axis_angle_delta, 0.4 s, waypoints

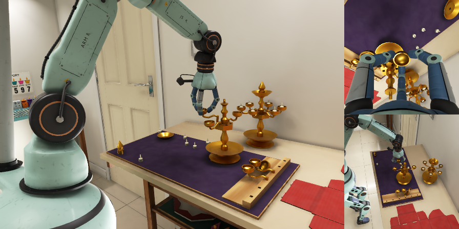R 454 -130 206, 9 15 -98, 96 25 13, 32, tips 0 -24 146, 22 12 145, -21 12 146. Base. Camera -299 -571 418, 76 60 -25, 60 -79 -6

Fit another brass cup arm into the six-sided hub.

position: -0.4 -0.1 -0.5; rotation: -0.68 0.22 -0.70 0.3; gripper: 1.8; thumb: 0.0 1.0 -0.4; index: -1.4 -0.8 -0.6; middle: 1.3 -0.7 -0.6
base: -0.1 0.0 0.0
